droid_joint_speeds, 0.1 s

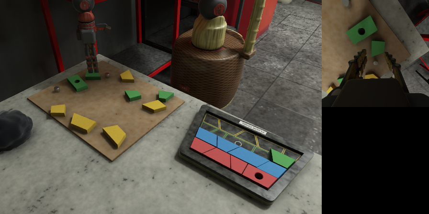R joints 30 15 32 89 0 44 10, 526 -288 82, 0 0 -100, -64 -77 0, 60. Torso joints 107. Base. Camera 1138 609 709, -60 -49 -64, -65 76 2

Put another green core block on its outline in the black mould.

[0.06, 0.10, 0.00, -0.09, -0.01, -0.01, 0.21, 0.55, 0.000, 0.000, 0.000, 0.00]
